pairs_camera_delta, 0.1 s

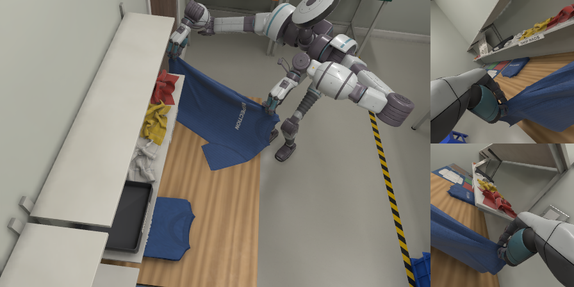R -213 -464 1719, -27 71 66, -55 45 -71, 0, tips 22 51 151, 31 70 154, 6 67 153. L 266 -163 1544, -21 72 67, 55 -47 68, 2, tips 25 -48 152, 30 -71 154, 6 -70 153. Base. Camera 2194, 7 -58 -81

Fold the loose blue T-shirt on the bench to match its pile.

R: position x=+23 y=-22 z=-26 rotation rx=-2.2 ry=+1.0 rz=+1.5 thumb thumb_x=+2 thumb_y=+18 thumb_z=-7 index index_x=-1 index_y=-15 index_z=-6 middle middle_x=+0 middle_y=-6 middle_z=-3 | L: position x=+10 y=-8 z=-37 rotation rx=-2.0 ry=-0.2 rz=+2.5 grip=-2 thumb thumb_x=+0 thumb_y=-18 thumb_z=-7 index index_x=-1 index_y=+16 index_z=-6 middle middle_x=+0 middle_y=+6 middle_z=-2 | base forward=+0 left=+0 turn_left=+0.0
